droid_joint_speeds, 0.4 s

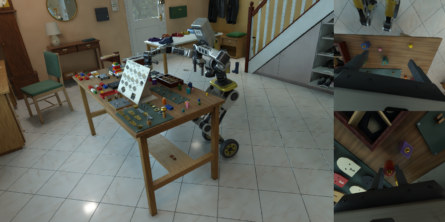R joints 108 43 -106 75 -76 90 -131, 531 -281 867, 0 1 -100, 33 95 0, 30. L joints 132 52 -90 134 -48 95 -95, 240 160 971, 0 0 -100, 0 100 0, 110. Torso joints 253. Base. Camera 1158 1874 1609, -30 -84 -45, -92 37 -8

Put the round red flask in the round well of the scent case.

[0.27, 0.19, 0.05, 0.79, 0.12, 0.10, 0.60, 1.00, -0.01, 0.00, 0.00, 0.01, -0.01, -0.01, 0.00, 0.00, 0.003, 0.000, 0.000, 0.000]
